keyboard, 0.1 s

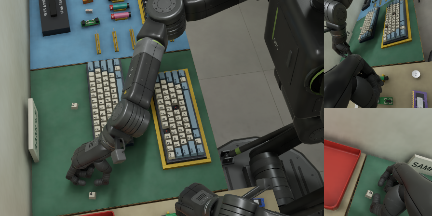R -184 1082 531, -1 94 -34, -100 0 2, 9, tips 17 30 106, 18 64 108, 7 43 74, -9 40 66, -21 39 59. L 77 1041 442, 0 100 0, 64 0 -77, 0, tips 21 -44 80, 17 -47 124, 6 -44 74, -10 -40 66, -23 -39 60. Base. Camera 1115, -1 82 58, 100 1 0

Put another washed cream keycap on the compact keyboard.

R> f7 s2 L> a1 w10
